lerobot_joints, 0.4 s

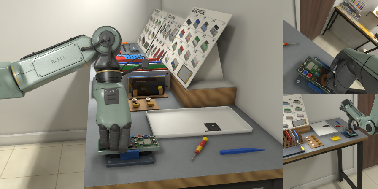R joints 17 10 100 -27 -110 87, 490 -204 44, 8 19 -98, -38 -90 -21, 2, tips 22 41 129, 24 72 130, 8 52 90, -14 48 80. Torso joints 746. Base. Camera 201 -787 425, 49 80 -35, 85 -52 0
{"j1.pos": 17.1, "j2.pos": 9.7, "j3.pos": 99.7, "j4.pos": -26.6, "j5.pos": -110.1, "j6.pos": 86.7, "grip.pos": 2, "thumb_x.pos": 22.5, "thumb_y.pos": 41.1, "thumb_z.pos": 128.6, "index_x.pos": 24.5, "index_y.pos": 71.6, "index_z.pos": 130.1, "middle_x.pos": 7.9, "middle_y.pos": 52.4, "middle_z.pos": 89.6, "ring_x.pos": -13.6, "ring_y.pos": 48.4, "ring_z.pos": 79.7, "t1.pos": 746.1, "forward.pos": 0.0, "left.pos": 0.0, "turn_left.pos": 0.0}

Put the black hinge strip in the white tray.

{"j1.pos": 17.1, "j2.pos": 9.3, "j3.pos": 98.7, "j4.pos": -26.4, "j5.pos": -108.8, "j6.pos": 87.2, "grip.pos": 2, "thumb_x.pos": 22.4, "thumb_y.pos": 40.9, "thumb_z.pos": 128.6, "index_x.pos": 24.4, "index_y.pos": 71.8, "index_z.pos": 130.2, "middle_x.pos": 7.8, "middle_y.pos": 52.4, "middle_z.pos": 89.8, "ring_x.pos": -13.6, "ring_y.pos": 48.4, "ring_z.pos": 80.0, "t1.pos": 746.1, "forward.pos": 0.1, "left.pos": 0.0, "turn_left.pos": 0.0}
